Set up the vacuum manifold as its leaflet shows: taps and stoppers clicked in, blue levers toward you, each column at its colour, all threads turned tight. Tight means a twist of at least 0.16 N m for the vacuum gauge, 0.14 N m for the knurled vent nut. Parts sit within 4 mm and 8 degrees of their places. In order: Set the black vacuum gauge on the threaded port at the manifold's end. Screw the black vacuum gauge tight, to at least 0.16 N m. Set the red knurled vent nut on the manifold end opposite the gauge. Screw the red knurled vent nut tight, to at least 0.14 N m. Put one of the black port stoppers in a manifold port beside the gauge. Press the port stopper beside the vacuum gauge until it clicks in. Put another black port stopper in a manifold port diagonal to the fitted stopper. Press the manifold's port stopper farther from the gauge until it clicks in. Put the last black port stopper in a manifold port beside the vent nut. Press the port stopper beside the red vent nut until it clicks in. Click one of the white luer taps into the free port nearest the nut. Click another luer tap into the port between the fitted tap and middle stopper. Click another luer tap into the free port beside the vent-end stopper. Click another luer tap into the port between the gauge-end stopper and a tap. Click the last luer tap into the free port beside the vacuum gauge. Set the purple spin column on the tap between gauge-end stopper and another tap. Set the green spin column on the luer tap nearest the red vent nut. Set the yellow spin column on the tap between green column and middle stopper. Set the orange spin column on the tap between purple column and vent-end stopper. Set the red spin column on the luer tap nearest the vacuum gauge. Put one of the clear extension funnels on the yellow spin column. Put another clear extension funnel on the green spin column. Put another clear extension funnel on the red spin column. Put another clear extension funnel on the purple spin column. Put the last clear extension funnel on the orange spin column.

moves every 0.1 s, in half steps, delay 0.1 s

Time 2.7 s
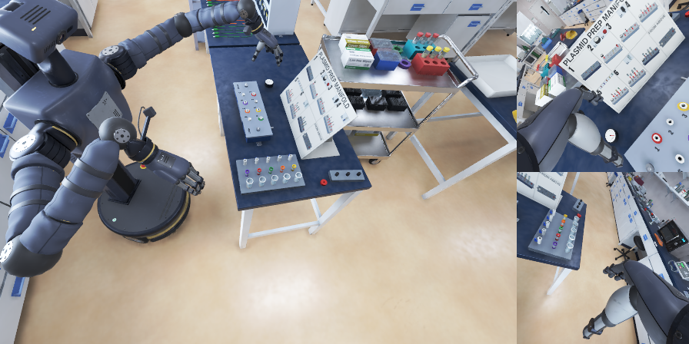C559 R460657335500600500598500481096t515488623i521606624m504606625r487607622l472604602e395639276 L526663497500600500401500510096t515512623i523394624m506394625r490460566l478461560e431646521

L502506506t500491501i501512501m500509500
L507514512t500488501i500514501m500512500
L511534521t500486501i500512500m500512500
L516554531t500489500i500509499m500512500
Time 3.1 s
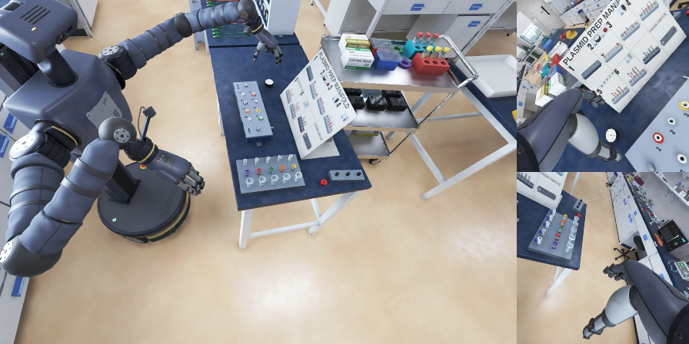C559 R460657335500600500598500481096t515488623i521606624m504606625r487607622l472604602e395639276 L527665499500600500401500510082t515502624i524407626m506404625r490460566l478461560e431647522

L521574540t500495500i500504500m500505500
L524586544t500495500i500504500m500505500
L525592546t500494500m500502500l500500499
L524590544t501482499i499509500m500508499r500500498l501499498
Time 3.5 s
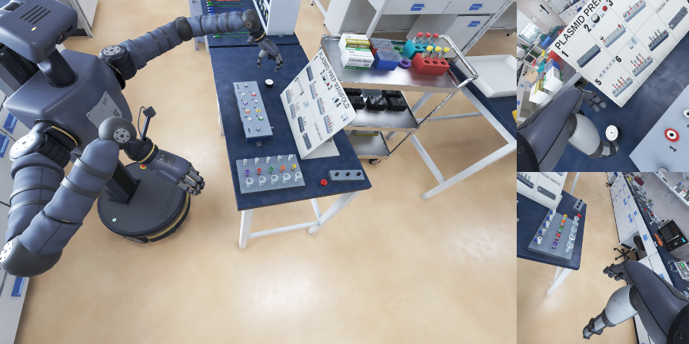C559 R460657335500600500598500481096t515488623i521606624m504606625r487607622l472604602e395639276 L531682508500600500401500510065t515493624i524414625m506412625r490460566l478461560e431653522

L521580537t500495500i500503500m500503500r500500499l500500499e506520495
L516566531t500504500i500498500m501500500e508512494
L509546518r500500501l500500501e506512495
L505530509
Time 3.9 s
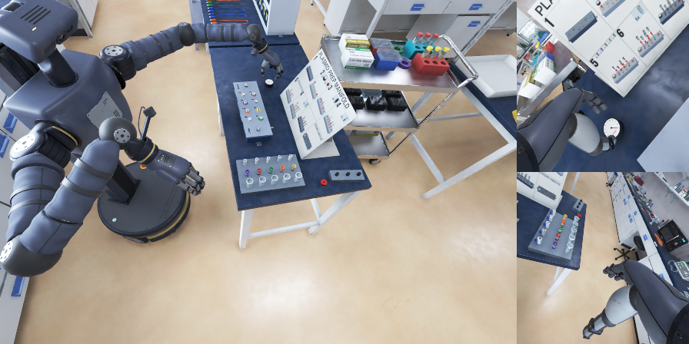C559 R460656335500600500598500481096t515488623i521606624m504606625r487607622l472604602e395639276 L535698516499600500401499510057t515488624i524416625m506415625r490460565l478461559e432657521

hold
L501502502
hold
hold
L499514498t500495500i500504500m500504500
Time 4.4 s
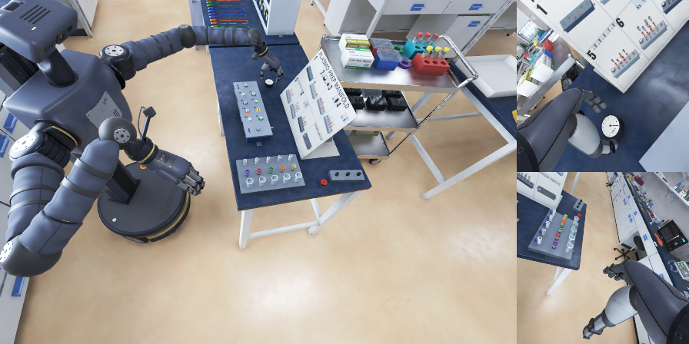C559 R460657335500600500598500481096t515488623i521606624m504606625r487607622l472604602e395639276 L536701517500600500401500510062t515491624i524415625m507415625r490460566l479461560e433657520

L497528500t500494500i500505500m500505500
L496530501t500494500i500505500
L497524500t500496500i500505500m500505500
L499514498t500496500i500505500m500505500
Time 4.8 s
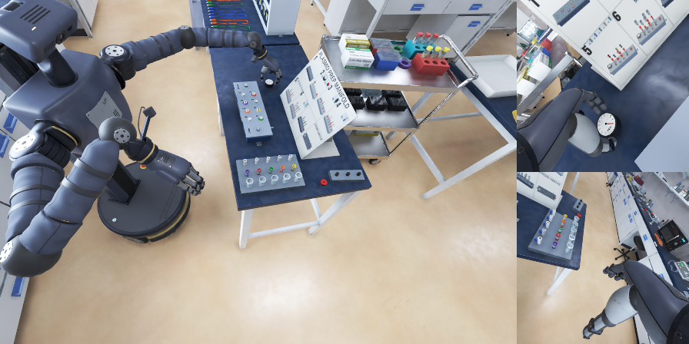C559 R460657335500600500598500481096t515488623i521606624m504606625r487607622l472604602e395639276 L535705516500600500401500510052t515486624i524419625m507419625r490460566l479461560e432659521

L500508500i500505500m500505500
Lt500496500i500505500m500505500
Lt500501500i500505500m499500500
Li500501500m499500500
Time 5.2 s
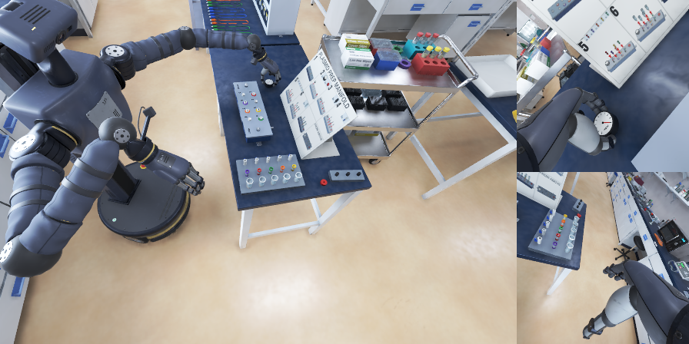C559 R460657335500600500598500481096t515488623i521606624m504606625r487607622l472604602e395639276 L535707516500600500401500510044t515483625i524425626m507424625r490460566l479461560e432660521

Lt500493499i500502499m500503499r500500499l500500499
Lt501485498i499505499m500507499r500500497l500500497
Lt501481497i499508499m500508498l501500497
L499498498i499508499m500508498r500500497
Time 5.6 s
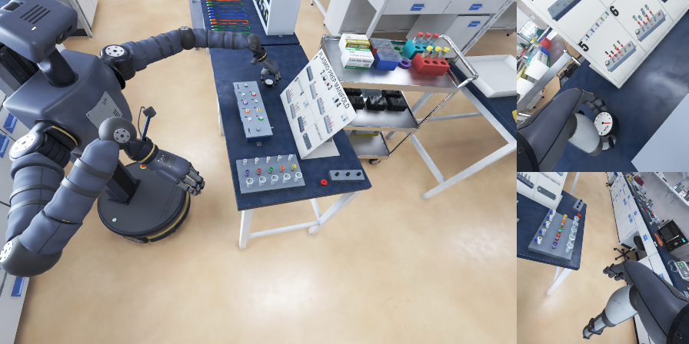C559 R460657335500600500598500481096t515488623i521606624m504606625r487607622l472604602e395639276 L535708516500600500401500510042t515482624i524426625m506425625r490460565l479461558e432660521

L499488498500498500500t501482497i499509499m500510498r500500497l501499498
L496476498500492500500i499509498l500500498
L483458491500474500500r500500497l500500498
L467444483500452500500r500500497l500500498
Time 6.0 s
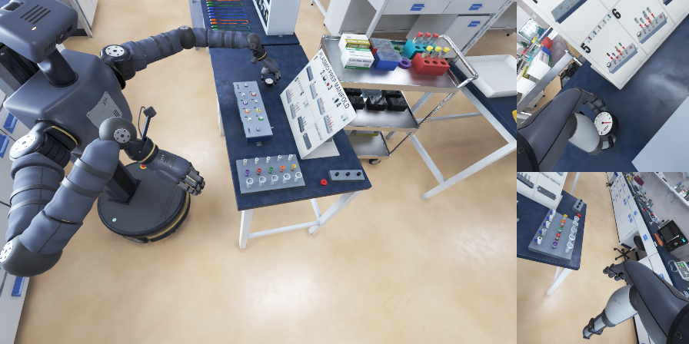C559 R460657335500600500598500481096t515488623i521606624m504606625r487607622l472604602e395639276 L535705516500600500400500508041t515482624i523426626m506425625r490460561l479460555e432659521

L457440477500436500500
L452446474500426500500r500499497l500499498
L447454470500416500500
L442456467500406500500
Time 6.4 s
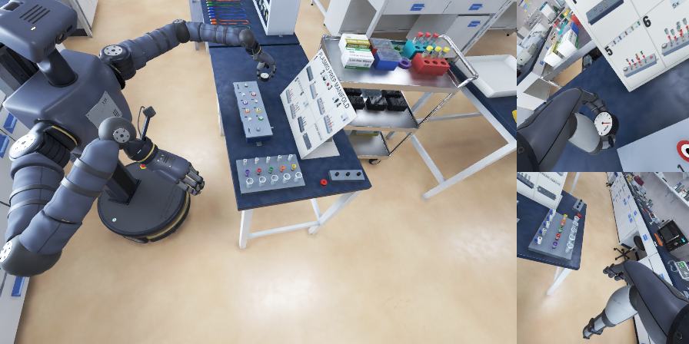C559 R459657335500600500598500481096t515488623i521606624m504606625r487607622l472604602e395639276 L527694512500600500406500465041t515482625i523427625m506426626r491460558l479460553e426655526

L438460465498400501500r499499499l500499499
L435466464500398503500
L442478467500410503500
Re501500502 L455494471500430503500r500498499e532484470
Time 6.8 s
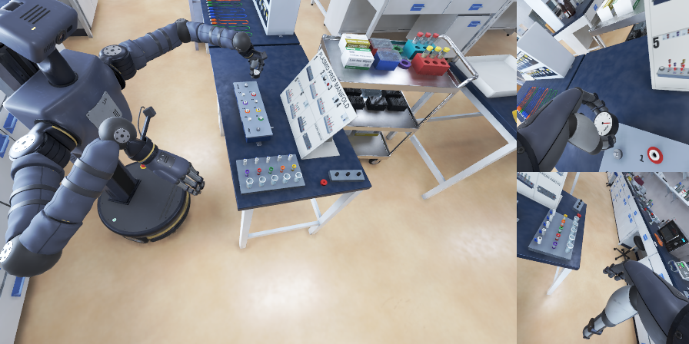C559 R459657335500600500598500481096t515488623i521606624m504606625r487607622l472604602e395639276 L513685505501600499452500412041t515482625i523427625m506426626r490458557l478459552e431653522

L464504480500444503500e519452478
L475510487500460503500e509452485
L482514493500474503500e504478492
L492514496
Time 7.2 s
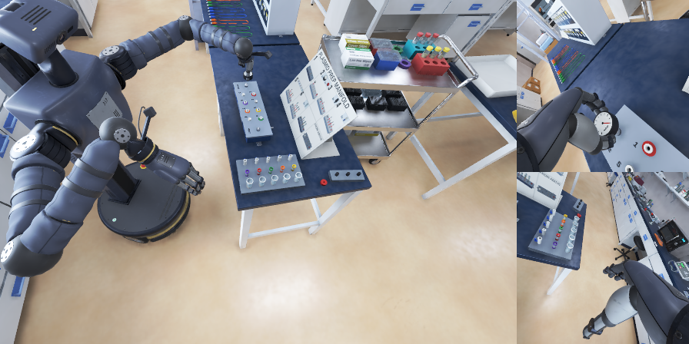C559 R460657335500600500598500481096t515488623i521606624m504606625r487607622l472604602e395639276 L506685500501600500493500400041t515482625i523427625m506426626r490457556l478459551e436646517

hold
L500502500
L499500498500500500500
hold
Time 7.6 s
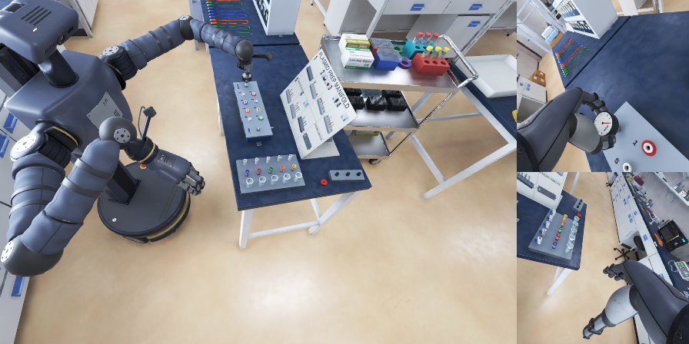C559 R460657335500600500598500481096t515488623i521606624m504606625r487607622l472604602e395639276 L505687500500600500498500400041t515482625i523427625m506426626r490457556l478459551e436646517

L500500500t501480496m499510497
L500506500t502479495i499509498
L498514501e498496501
L498516501e498492501
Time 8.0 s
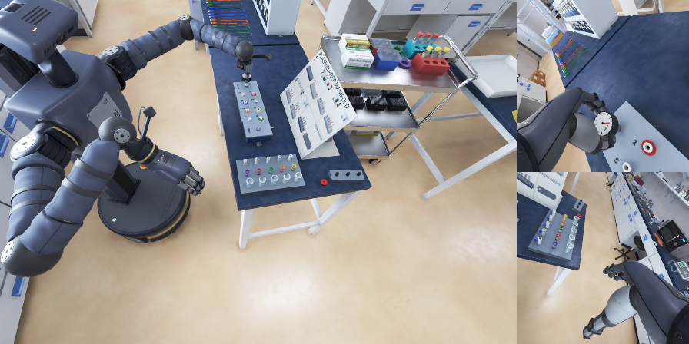C559 R460657335500600500598500481096t515488623i521606624m504606625r487607622l472604602e395639276 L505688499500600500498500400041t515482624i523427625m506426625r490457556l478459551e436646517

L500510500e498494501
L500508500
L498510501
hold
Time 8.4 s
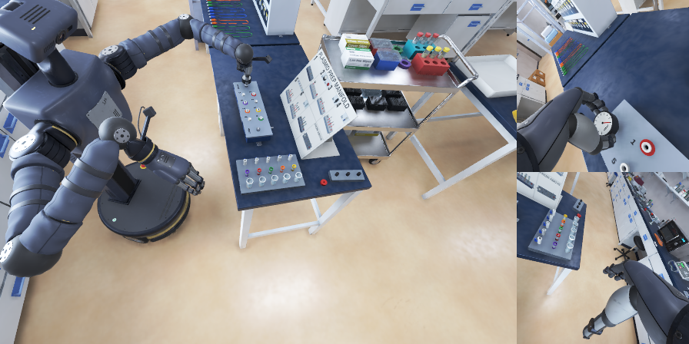C559 R460657335500600500598500481096t515488623i521606624m504606625r487607622l472604602e395639276 L505691500500600500498500400040t516481624i523426625m505426625r490457556l478459551e436645517

L500502500
Lt500480496
hold
hold
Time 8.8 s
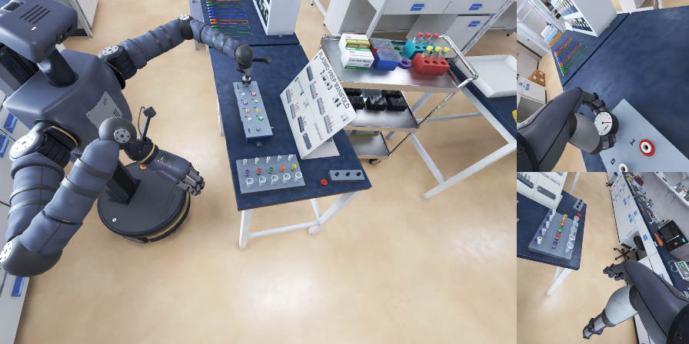C559 R460657335500600500598500481096t515488623i521606624m504606625r487607622l472604602e395639276 L505692500500600500498500400040t516481624i523426625m505426625r490457556l478459551e436645517

L500502500
L500506500500502500500
L500504500500524500500
L500504500500554500500
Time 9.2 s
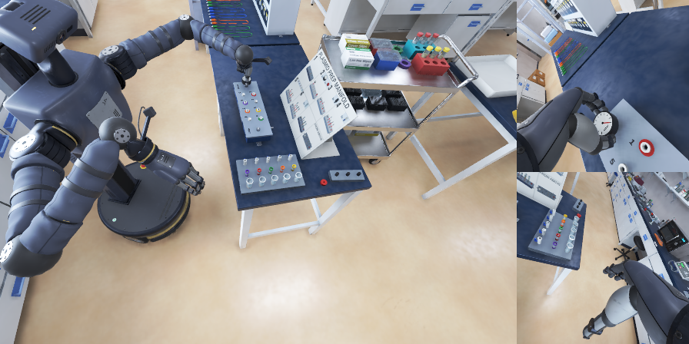C559 R460657335500600500598500481096t515488623i521606624m504606625r487607622l472604602e395639276 L505692500500600500498500400040t516482624i523427625m505426625r490457556l478459551e436645517

L500504500500582500500
L500504500500598500500
L500504500500606500500e422508555
L500504500500608500500
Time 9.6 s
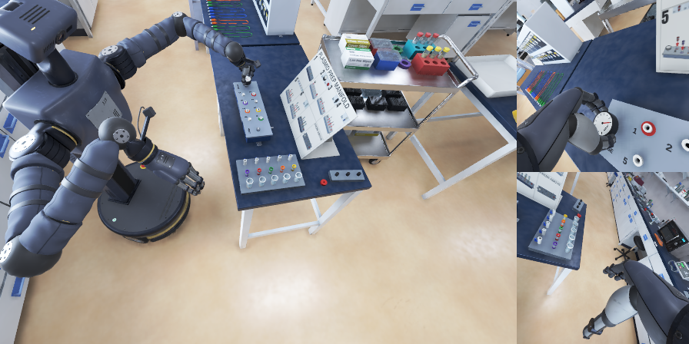C559 R459657335500600500598500481096t515488623i521606624m504606625r487607622l472604602e395639276 L505692499500600500447500415040t516482624i523427625m505426625r490457556l478459551e426647526

L500504500500608500500
L500504500500606500500
L500504500499600498500t499479496i500509499m501510497
L500504500499594498500
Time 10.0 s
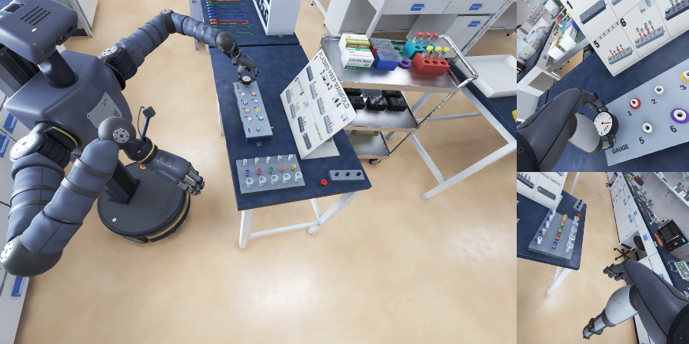C559 R459656335500600500598500481096t515488623i521606624m504606625r487607622l472604602e395640276 L505692499499600500401499486040t516482624i523427625m505426625r490457556l478459551e409651535

L500504500499592498500
L500504500500590500500
L500504500500590500500e523492490
L500504500498594501500
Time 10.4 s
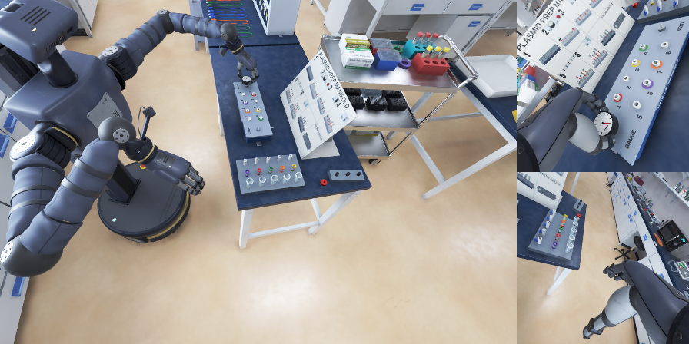C559 R459656335500600500598500481096t515488623i521606624m504606625r487607622l472604602e395640276 L504692499500600501410499543040t515482625i524427625m507426625r490457556l478459551e409652535

L500504500497598500500
L500504500499602498500
L502504499500606500500t501479495
L502504499500598500500e588490437
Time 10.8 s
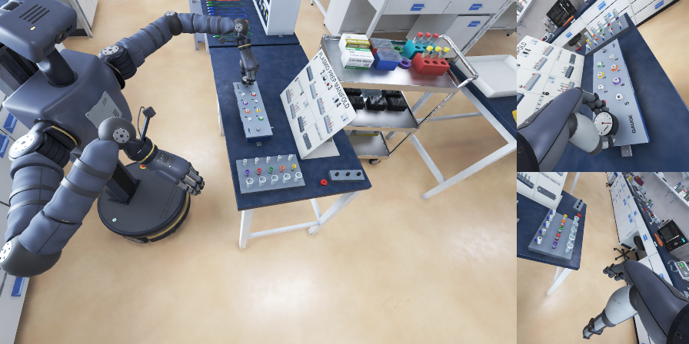C559 R459657335500600500598500481096t515488623i521606624m504606625r487607622l472604602e395639276 L504692499500600500468500595040t515482625i524427625m507426625r490457556l478459551e424650527

L502504499498584501500
L500502497500556500500
L500502497500524500500
hold
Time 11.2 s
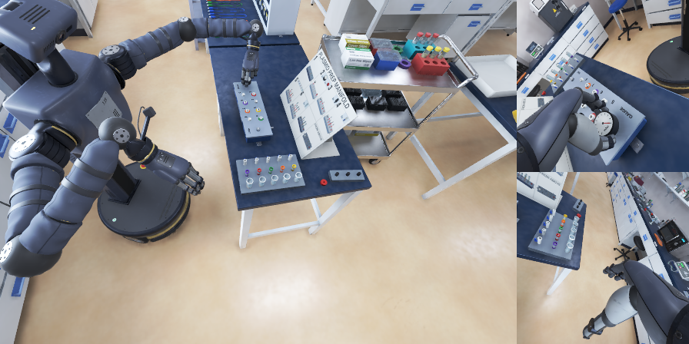C559 R460657335500600500598500481096t515488623i521606624m504606625r487607622l472604602e395639276 L504692499500600500518500598041t516483624i524428625m507426625r490457556l478459551e435649518

hold
L502502499t500481496i499507498m499509497
L500500500t500491499i499503499m500504499
L500500500500502500500t500501500i500499500m500499500
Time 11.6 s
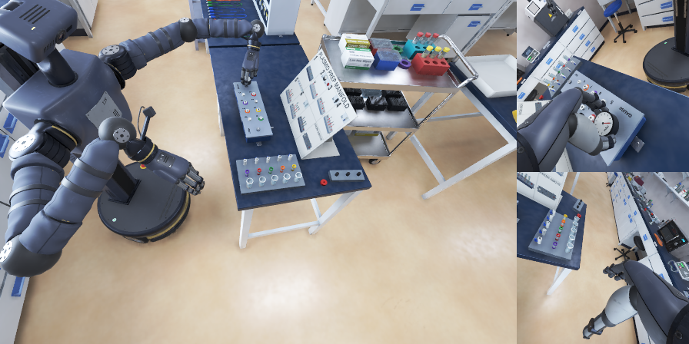C559 R459657335500600500598500481096t515488623i521606624m504606625r487607622l472604602e395639276 L504692499500600500519500598041t516483624i524427625m506426625r490457556l478459551e435649518

L502500499500496500500t500502500i500498500m500498500
L502500499500470500500t500503500i500497500m500497500
L500500500500440500500t500503500i500496500m500496500
L498500501500416500500t499505500i500493500m500494500r500501502l500501502
L498498501500402500500t499503500r500502506l500501503e412502560
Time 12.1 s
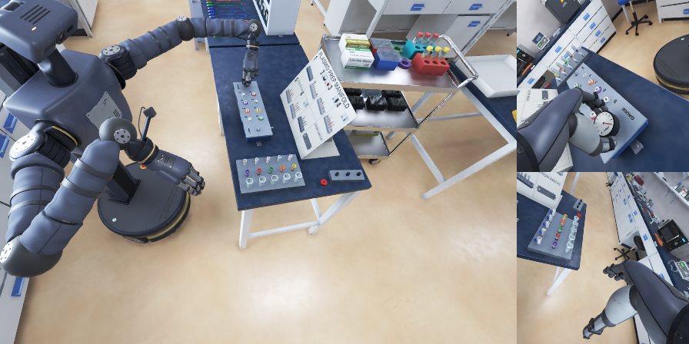C559 R460657335500600500598500481096t515488623i521606624m504606625r487607622l472604602e395639276 L504692499500600500497500600048t516486624i524424625m506423625r490457556l478459551e430650523

L500498500499398498500t499501500r500501504
L500500497499400498500r500503504l501502504
L500500497499404498500r500502504
L500498500499408498500l501501503
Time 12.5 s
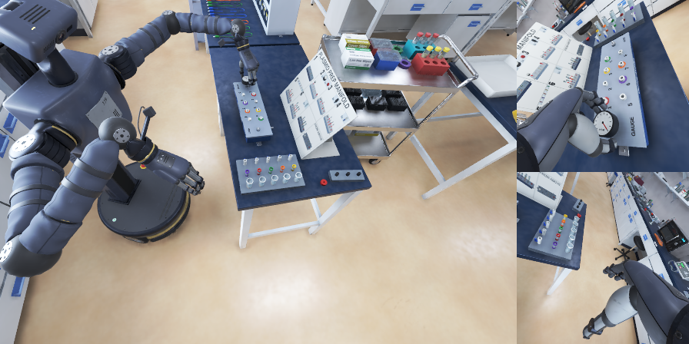C559 R459657335500600500598500481096t515488623i521606624m504606625r487607622l472604602e395639276 L504693499500600501425499566056t515489624i524418625m506418625r490460562l478461556e410651535

L500498500499410498500
L502500499500410500500r500500502l500500502
L502500499500410500500
L502500499500406500500r500499501e527488486
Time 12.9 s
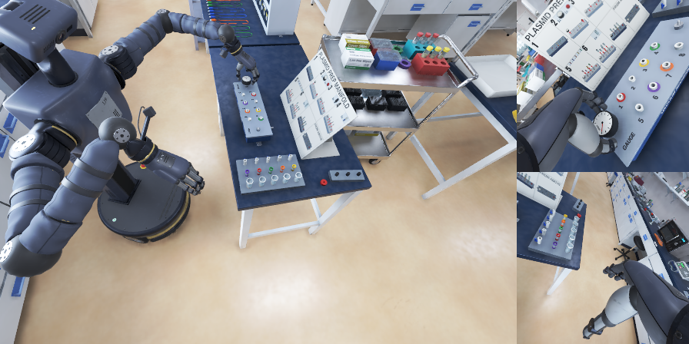C559 R459657335500600500598500481096t515488623i521606624m504606625r487607622l472604602e395639276 L504692499500600500401500514056t515489624i524418625m506418625r490461565l479461558e408651536

L501500502500400500500r500499501
L502498503500394500500
L503500500500392500500e574476455
L503500500501392502500
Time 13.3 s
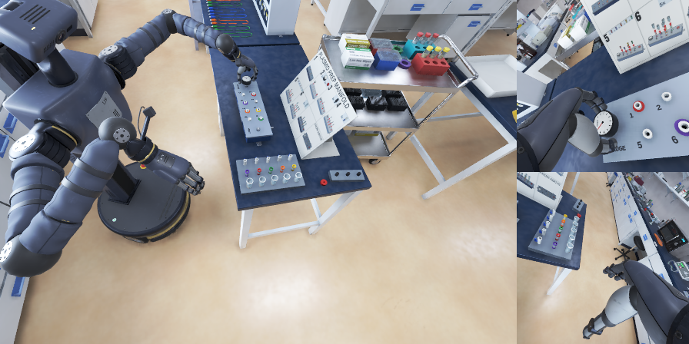C559 R459657335500600500598500481096t515488623i521606624m504606625r487607622l472604602e395639276 L504692499500600500416500445056t515489624i524418625m506418625r490460566l479461559e416649532

L501498502501394502500
L498500501501404502500
L498500501501420502500
L499500498500452503500
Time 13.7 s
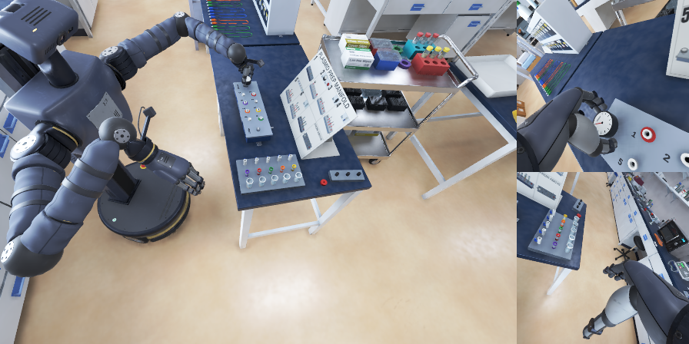C559 R460657335500600500598500481096t515488623i521606624m504606625r487607622l472604602e395639277 L505692499501600500484500401056t515489624i524418625m506418625r490460566l479461559e434645518

L499500498500482503500
L498500501500496500500
L498500501
hold
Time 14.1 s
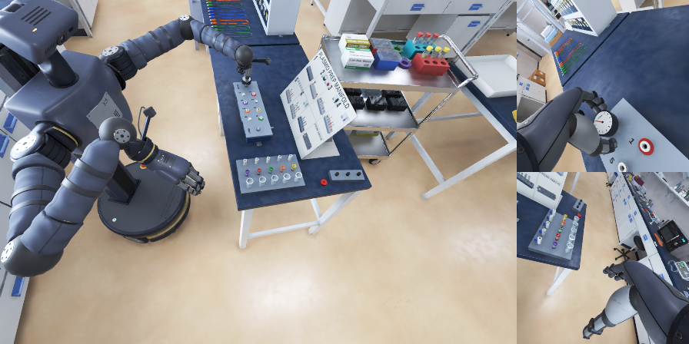C559 R460657335500600500598500481096t515488623i521606624m504606625r487607622l472604602e395639276 L505692499500600500499500400056t515489624i524418625m506418625r490460566l479461559e436645517

Lt500496500i500504500m500503500
Lt500495500i500505500m500505500
L500502500t500495500i500505500
Lt500496500i500505500m500505500
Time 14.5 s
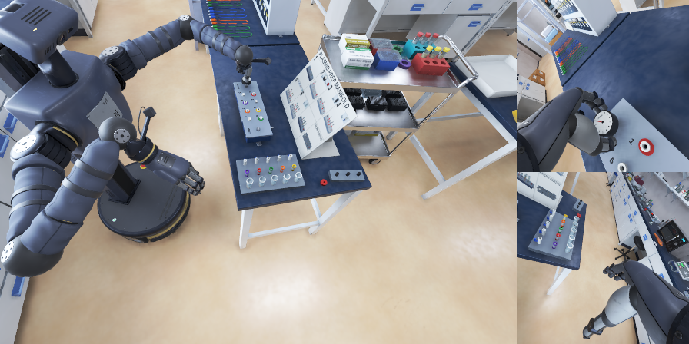C559 R460657335500600500598500481096t515488623i521606624m504606625r487607622l472604602e395640276 L504692499500600500499500400048t515485624i524422625m506422625r490460566l479461559e436645517

Lt500496500i500505500m500505500
Lt500496500i500505500m500500501
L500500500500504500500t500497500i499501500m500501500
L500500500500528500500t501489498i499504499m500505498r500500498l500499499e482492516
L500500500500558500500t501482496i499508498m500509497r500500497l501500497
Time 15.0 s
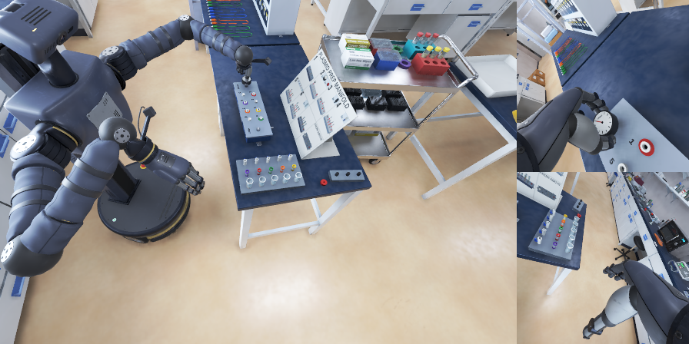C559 R460657335500600500598500481096t515488623i521606624m504606625r487607622l472604602e395640276 L505693499500600500498500400043t515483625i524425626m506424626r490460566l479461559e436646517

L499500498500582500500t501480496i499510498m500510497l501499497
L499500498500598500500t501480495i499511498m500511497r500500497
L500500500500606500500r500500497l501499498
L500500500500608500500t501480496r500500497l500500498e422516550
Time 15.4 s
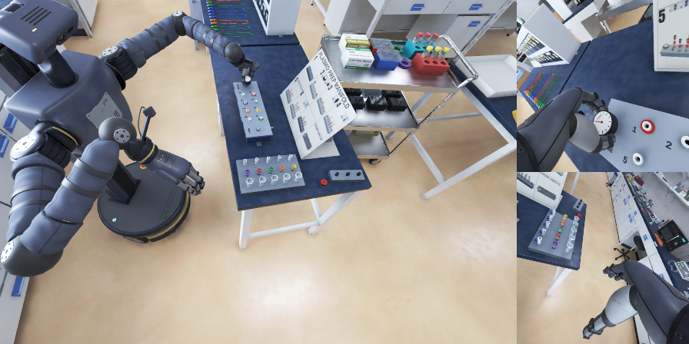C559 R460657335500600500598500481096t515488623i521606624m504606625r487607622l472604602e395639276 L504693499500600500437500422040t516481624i524426625m506425625r490460562l479460556e421648529

L499500498500606500500r500500497l500500498
L499500498499602498500
L499500498497598500500r500499497l500499498
L500500500498592501500
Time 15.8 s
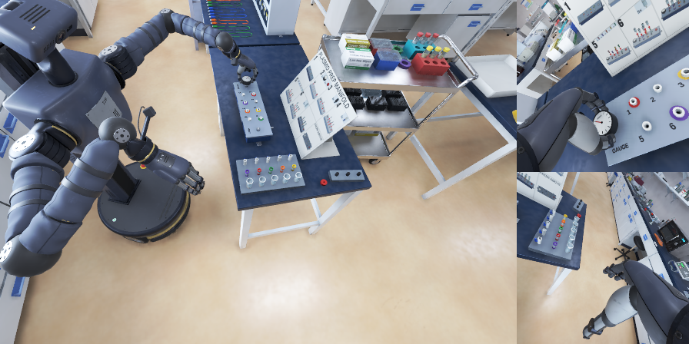C559 R460657335500600500598500481096t515488623i521606624m504606625r487607622l472604602e395639276 L504693499500600500401500488040t515481624i524427625m506425625r490460559l479460554e409651535

L500500500500590500500
L500500500500590497500r499499498l500499499
L500500500499590498500
L500500500500594500500
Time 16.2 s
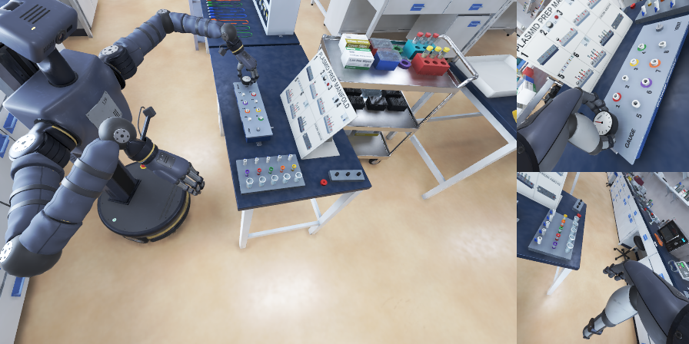C559 R459657335500600500598500481096t515488623i521606624m504606625r487607622l472604602e395639276 L504693499500600500410500545040t516482624i524427625m506426625r490459557l479459552e408651535

L500500500500598500500e560488469
L500500500500602500500
L500500500500604500500t499479496r500499499l500500499
L499500498500596500500
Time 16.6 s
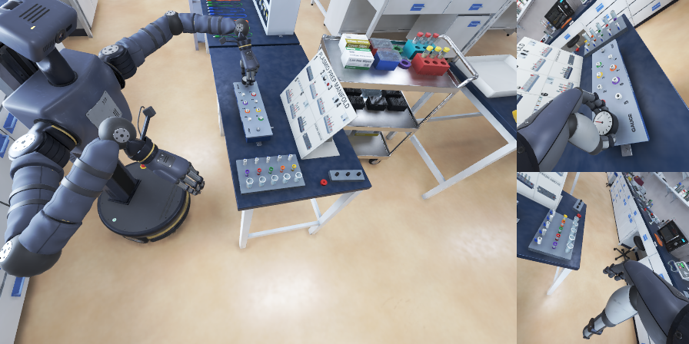C559 R459657335500600500598500481096t515488623i521606624m504606625r487607622l472604602e395639276 L504693499500600500470500595040t517481624i524427625m506426625r490458556l478458551e425650527

L499500498500582500500e574492438
L500498497501554502500
L500498497
hold
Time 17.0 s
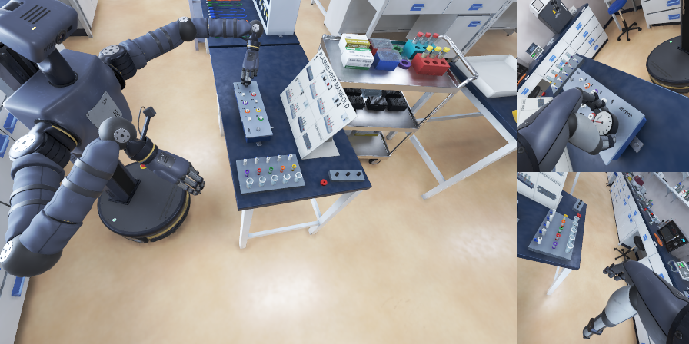C559 R460657335500600500598500481096t515488623i521606624m504606625r487607622l472604602e395639276 L504693499500600499517501599040t516482625i524427625m506426625r490457555l478458550e435649518

hold
Lt498482496i499508499m500508498
L500498500t499492499i499503500m500503500
Lt500501500i500499500m500499500
L500498497500496500500t500502500i500498500m500498500
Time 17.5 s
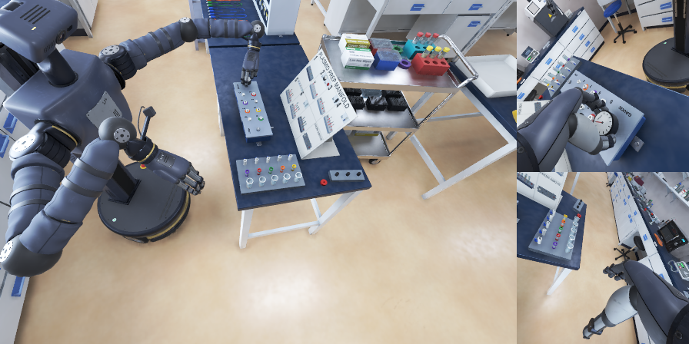C559 R460657335500600500598500481096t515488623i521606624m504606625r487607622l472604602e395639276 L504693500500600500519500598042t516482625i524426626m506425626r490457555l478458550e436649518

L500498497500470500500t500503500i500497500m500497500
L500498500500440500500t500503500i500496500m500496500
L497498502500416500500t499504500i500494500m500495500r500500503l500501503
L497500500500402500500r500501504
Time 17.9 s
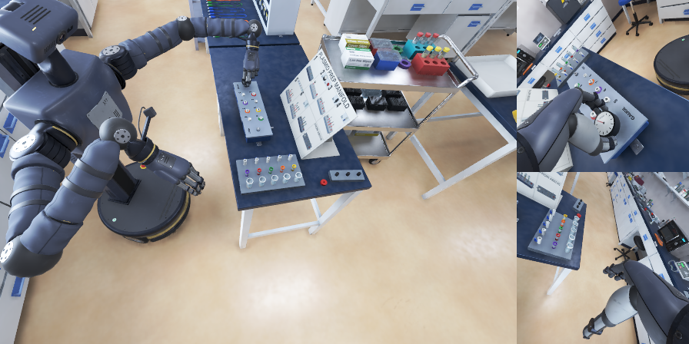C559 R460657335500600500598500481096t515488623i521606624m504606625r487607622l472604602e395639276 L505693499500600500489500599050t516487625i524422625m506421625r490457555l478458551e426650526

L497500500500398500500t499502500i499497500r500502507l501502506
L500500500500400500500t499500500r500501504l501501503
L500500500500404500500
L500500497499408498500r500500502l500500502
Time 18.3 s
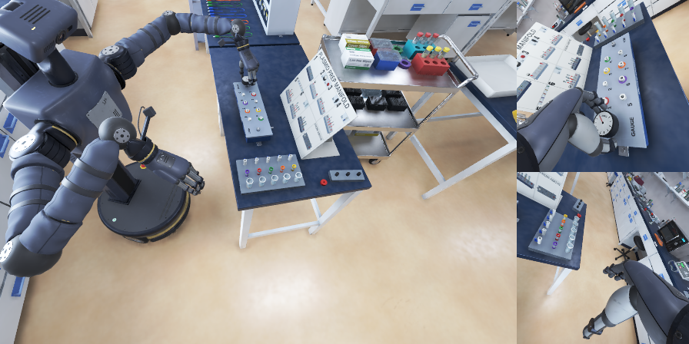C559 R459657335500600500598500481096t515488623i521606624m504606625r487607622l472604602e395639276 L504693499499600500431499573056t515489625i524418625m506419625r490459562l478460556e413651533

L500500497499410498500
L500498500500410500500r500500502e493494500
L501498502500410500500r500500502l501500502
L503500500500406500500
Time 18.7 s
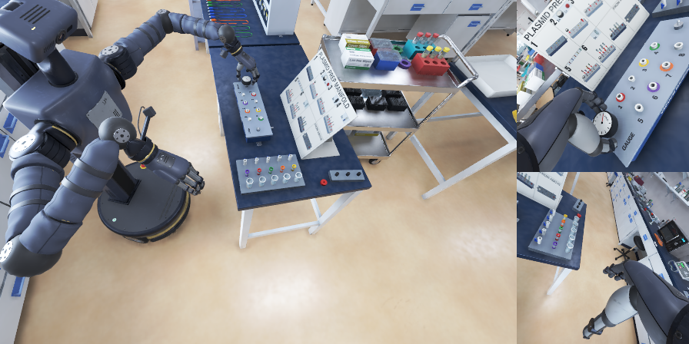C559 R459656335500600500598500481096t515488623i521606624m504606625r487607622l472604602e395639276 L504693499500600500401500514055t515489625i523418625m506419625r490459564l478460558e408651536

L502502499500400500500e547482476
L503500500500394500500r500501501
L501498502501392502500
L501500502501392502500
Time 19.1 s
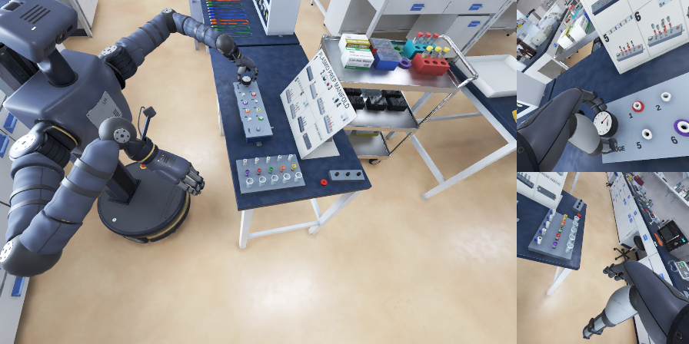C559 R460657335500600500598500481096t515488623i521606624m504606625r487607622l472604602e395639276 L505692499501600499416500445055t515489625i523418625m506419625r490459565l479460559e416648532

L501500502501394502500e579482442
L500502500501404502500
L497502500501420502500
L497502500500452503500
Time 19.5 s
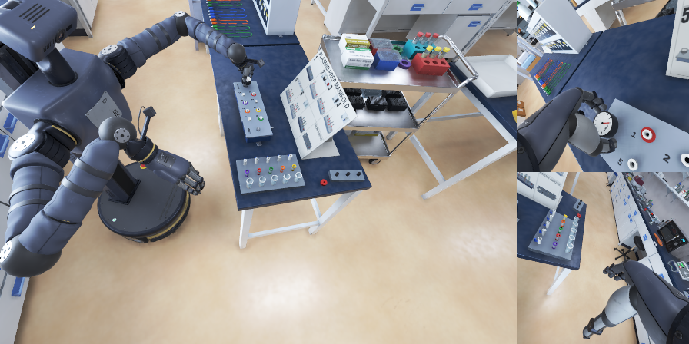C559 R460656335500600500598500481096t515488623i521606624m504606625r487607622l472604602e395639276 L505692499501600500477500403055t515489625i523418625m506419625r490460566l479460559e432645521

L500498500500482503500
hold
L498500501500500500500
hold
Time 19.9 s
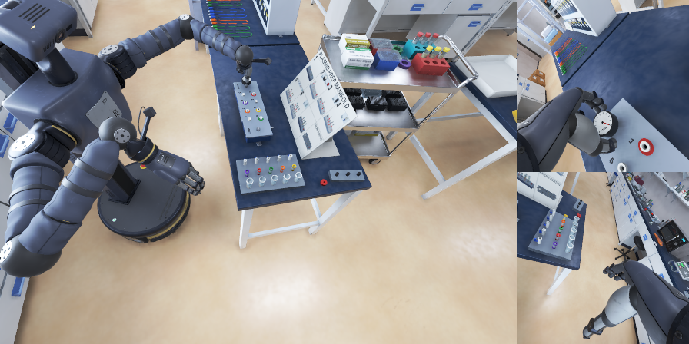C559 R460657335500600500598500481096t515488623i521606624m504606625r487607622l472604602e395639276 L505692499500600500498500400055t515489625i523418625m506419625r490460566l479460559e436645517

Lt500497500i500503500m500503500
L500502500t500496500i500505500m500505500
Lt500496500m500505500
Lt500496500i500505500m500505500
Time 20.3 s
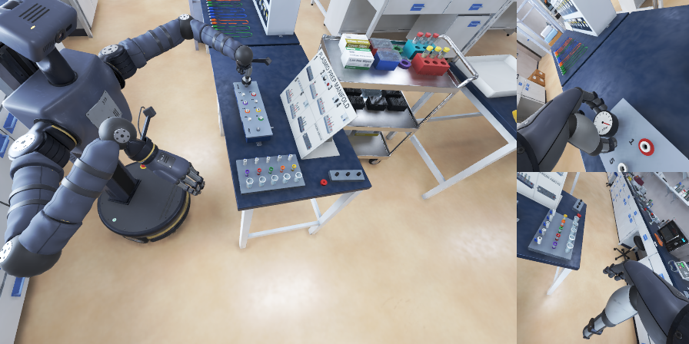C559 R460657335500600500598500481096t515488623i521606624m504606625r487607622l472604602e395639276 L505693499500600500498500400051t515487625i523421625m506421625r490460566l479460559e436645517

Lt500496500i500505500m500505500
Lt500496500i500505500m500501500
L499500498500502500500t500497499i500501499m500502499
L500500497500526500500t500489498i500504499m500505498r500499498l500500499e484496515
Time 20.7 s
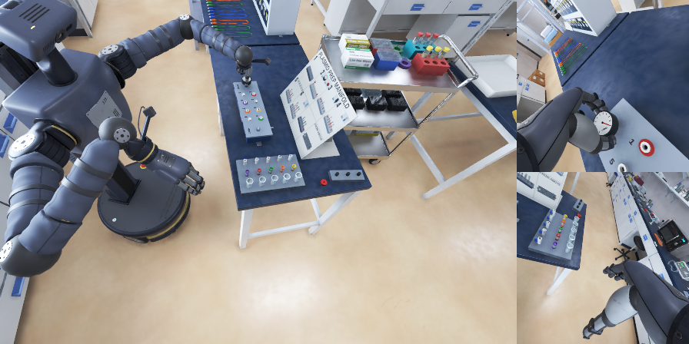C559 R460657335500600500598500481096t515488623i521606624m504606625r487607622l472604602e395639276 L504693500500600500498500400044t515483625i524425626m506424626r490460566l479460559e436645517

L502500499500558500500t501482496i499509498m500509497r500500497l500500497
L500500500500584500500t501480496i499511498m500511497r500500497
L499500498500598500500i499511498r500500497
L499500498500604500500r500500497l501499498
